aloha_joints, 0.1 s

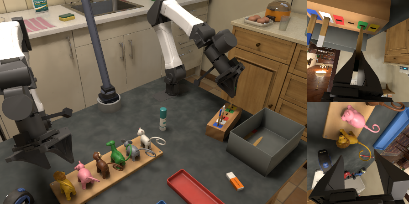R joints -10 -24 127 45 83 37, 324 -299 125, 53 3 -85, 59 71 39, 75. L joints -5 -28 136 24 100 10, 356 349 124, 71 24 -66, -33 94 -1, 11. Camera 852 -360 637, -68 47 -56, 57 82 0
[-0.085, -0.482, 2.367, 0.427, 1.752, 0.173, 0.15, -0.169, -0.420, 2.221, 0.793, 1.456, 0.644, 1.00]

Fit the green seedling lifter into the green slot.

[-0.085, -0.482, 2.382, 0.414, 1.752, 0.173, 0.01, -0.169, -0.420, 2.221, 0.793, 1.456, 0.644, 1.00]
